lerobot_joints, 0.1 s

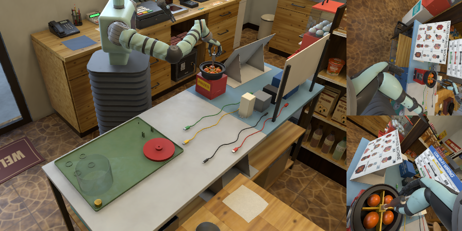R joints 71 37 -54 92 77 -101 91, 563 -77 269, -1 -1 -100, 100 5 -1, 22, tips 13 21 105, 21 56 105, 5 55 106. L joints -38 71 50 138 132 -68 136, 299 300 374, 36 -93 -8, -39 -23 89, 81, tips 13 10 103, 18 -89 104, 3 -90 105. Torso joints 343. Base. Camera 342 -1691 1063, -1 79 -62, 100 2 1
{"right_j1.pos": 71.2, "right_j2.pos": 37.0, "right_j3.pos": -54.3, "right_j4.pos": 92.1, "right_j5.pos": 76.6, "right_j6.pos": -100.8, "right_j7.pos": 90.9, "right_grip.pos": 27, "right_thumb_x.pos": 13.0, "right_thumb_y.pos": 21.2, "right_thumb_z.pos": 105.2, "right_index_x.pos": 20.6, "right_index_y.pos": 56.2, "right_index_z.pos": 105.5, "right_middle_x.pos": 4.6, "right_middle_y.pos": 55.5, "right_middle_z.pos": 105.6, "left_j1.pos": -38.0, "left_j2.pos": 71.0, "left_j3.pos": 49.8, "left_j4.pos": 137.6, "left_j5.pos": 132.4, "left_j6.pos": -67.6, "left_j7.pos": 136.1, "left_grip.pos": 100, "left_thumb_x.pos": 12.7, "left_thumb_y.pos": 10.3, "left_thumb_z.pos": 103.3, "left_index_x.pos": 17.8, "left_index_y.pos": -89.0, "left_index_z.pos": 104.3, "left_middle_x.pos": 3.4, "left_middle_y.pos": -89.5, "left_middle_z.pos": 105.3, "t1.pos": 343.1, "forward.pos": 0.0, "left.pos": 0.0, "turn_left.pos": 0.0}

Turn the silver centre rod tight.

{"right_j1.pos": 67.6, "right_j2.pos": 39.7, "right_j3.pos": -49.5, "right_j4.pos": 90.4, "right_j5.pos": 81.4, "right_j6.pos": -85.7, "right_j7.pos": 55.9, "right_grip.pos": 28, "right_thumb_x.pos": 13.0, "right_thumb_y.pos": 21.6, "right_thumb_z.pos": 104.2, "right_index_x.pos": 20.6, "right_index_y.pos": 56.5, "right_index_z.pos": 105.5, "right_middle_x.pos": 4.8, "right_middle_y.pos": 55.5, "right_middle_z.pos": 105.6, "left_j1.pos": -38.0, "left_j2.pos": 71.0, "left_j3.pos": 49.8, "left_j4.pos": 137.5, "left_j5.pos": 132.4, "left_j6.pos": -67.6, "left_j7.pos": 136.0, "left_grip.pos": 100, "left_thumb_x.pos": 12.7, "left_thumb_y.pos": 10.3, "left_thumb_z.pos": 103.3, "left_index_x.pos": 17.8, "left_index_y.pos": -89.0, "left_index_z.pos": 104.3, "left_middle_x.pos": 3.4, "left_middle_y.pos": -89.4, "left_middle_z.pos": 105.3, "t1.pos": 343.1, "forward.pos": 0.0, "left.pos": 0.0, "turn_left.pos": 0.0}
